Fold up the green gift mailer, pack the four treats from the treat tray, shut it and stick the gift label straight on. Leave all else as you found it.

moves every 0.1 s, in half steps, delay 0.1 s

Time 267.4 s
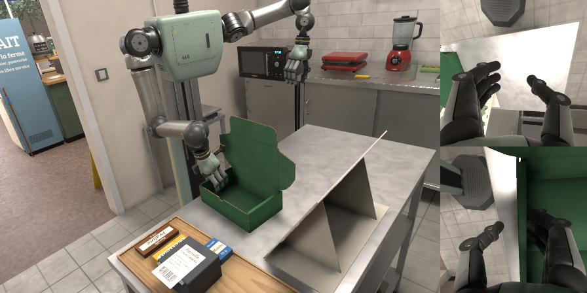C527 R478655485519597516567499426035t500473645i523526647m500526646r477526647e420615544 L576586568486599490582517554046t500533645i523469646m500469647r477469646e592513647

R490450500474500476500
R482446494472500474500
R474440484472500476500
R466436474472500478500
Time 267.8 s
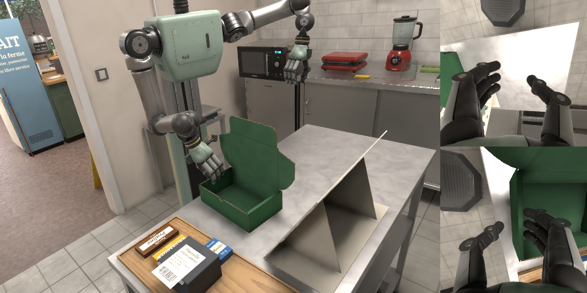C527 R476642483537593495564470429034t500473645i523525647m500525646r477525647e419617558 L576585568486599490582517554046t500533645i523469646m500469647r477469646e592513647

R460438454480500484500
R459446436
R459446420498500498500e497494412
R459448418
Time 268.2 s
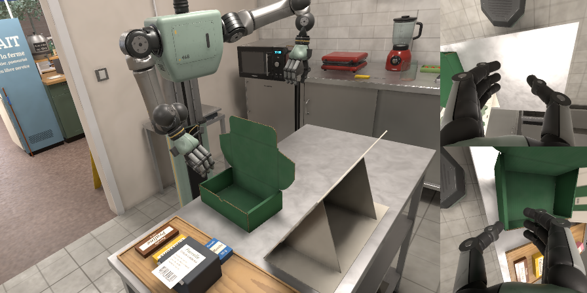C527 R469631472544589486562459433034t500473645i523525647m500525646r477525646e422616556 L576586568486599490582517554046t500533645i523469646m500469647r477469646e592513647

R472464448
R486484482
hold
hold
